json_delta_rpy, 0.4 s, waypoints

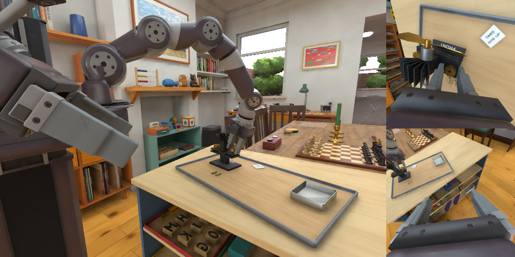R 372 53 277, 36 70 -62, 88 -47 -3, 94. L 224 618 98, -37 8 -93, 91 -16 -37, 33. Base. Camera 586 -56 326, -65 74 -18, 76 65 -3

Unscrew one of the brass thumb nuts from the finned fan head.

{"right": {"position": {"x": -0.2, "y": -0.2, "z": 0.0}, "rotation": {"roll": 0.1, "pitch": 0.0, "yaw": 0.0}}, "left": {"position": {"x": 0.5, "y": 0.2, "z": 0.5}, "rotation": {"roll": -0.8, "pitch": 0.3, "yaw": -2.4}, "grip": 0.32}, "base": {"forward": 0.0, "left": -0.2, "turn_left": 0.0}}
